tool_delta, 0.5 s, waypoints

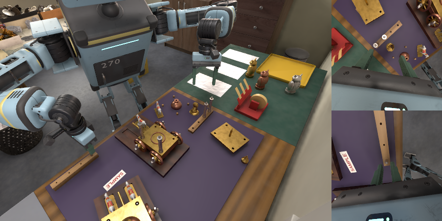R -308 567 379, 0 100 1, -81 0 58, 21. L 149 456 634, -3 97 -26, -100 0 9, 72. Base. Camera 1399, -2 70 71, 100 3 0

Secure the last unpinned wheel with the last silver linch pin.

R500501522501500489500 B500500500
